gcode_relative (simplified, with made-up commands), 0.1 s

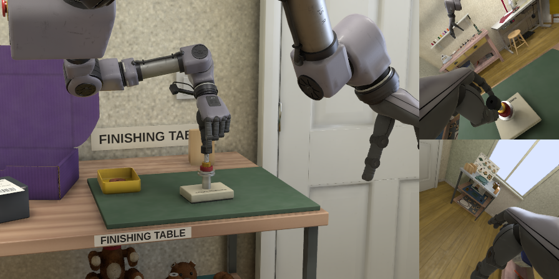R 487 -386 271, 0 0 -100, 100 0 0, 96, tips 15 -12 123, 26 105 124, 5 106 125, -16 106 122, -40 102 103. L 398 387 152, 1 -3 -100, -5 100 -3, 17, tips 15 -24 125, 22 -67 126, 5 -45 63, -12 -42 57, -28 -40 51. Base. Camera -78 -1260 524, 27 94 -20, 96 -28 0

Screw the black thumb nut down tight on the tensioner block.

T2 G91 G1 X0.0 Y1.6 Z0.2 A0.1 B0.0 C9.9 S22.0
T2 M100 (thumb) 0.0 3.4 0.0
T2 M100 (index) 0.0 -3.2 0.0
T2 M100 (middle) 0.0 1.0 2.1
T2 M100 (ring) 0.0 0.4 2.4
T2 M100 (little) -0.2 1.1 2.1
